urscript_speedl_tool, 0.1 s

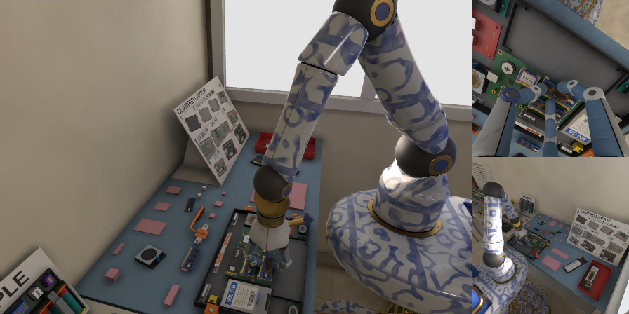R 77 575 507, 3 99 14, -26 14 -96, 24, tips 0 -15 146, 19 11 146, -20 11 146. Base. Camera 1401, 0 50 87, 100 0 0

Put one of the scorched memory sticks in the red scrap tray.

speedl(in_tool([0.000, 0.000, 0.000, 0.00, 0.00, 0.00]), a=5)
rq_move(251)
set_thumb([0.000, 0.030, -0.017])
set_index([-0.043, -0.025, -0.015])
set_middle([0.043, -0.023, -0.023])
set_base([0.000, 0.000, 0.00])
